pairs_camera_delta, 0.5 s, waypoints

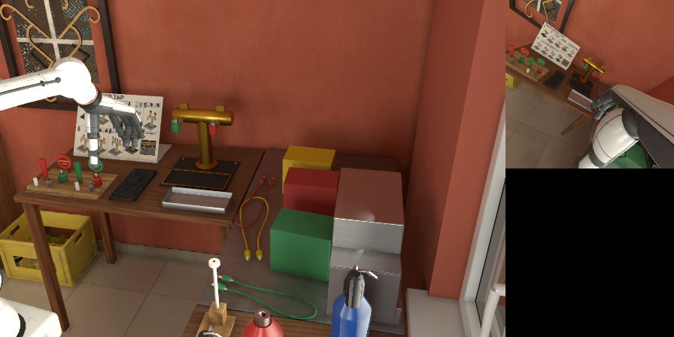R -403 -55 1449, 2 88 48, 34 -45 82, 127, tips 21 -15 175, 27 148 177, 6 118 174, -18 127 174, -40 139 150. Base. Camera 1072, -2 -88 -48

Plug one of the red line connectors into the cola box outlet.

position x=+0 y=+0 z=+1 grip=-30 index index_x=-5 index_y=+0 index_z=-1 middle middle_x=+3 middle_y=-57 middle_z=-67 ring ring_x=+3 ring_y=-70 ring_z=-79 little little_x=+8 little_y=-84 little_z=-63
